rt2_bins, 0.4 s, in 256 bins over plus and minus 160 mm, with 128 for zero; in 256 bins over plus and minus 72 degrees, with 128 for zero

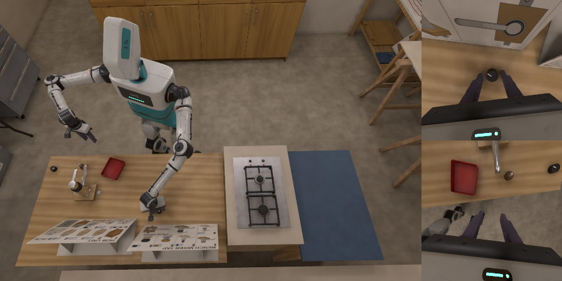R 400 -250 978, -1 0 -100, 12 -99 0, 50. L 605 296 822, 0 0 -100, 61 -79 0, 53. Base. Camera 758 717 2258, -43 -19 -88, -38 93 -2

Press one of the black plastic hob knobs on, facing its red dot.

0 128 128 128 128 128 128 154 128 128 128 128 128 128 255 128 128 128
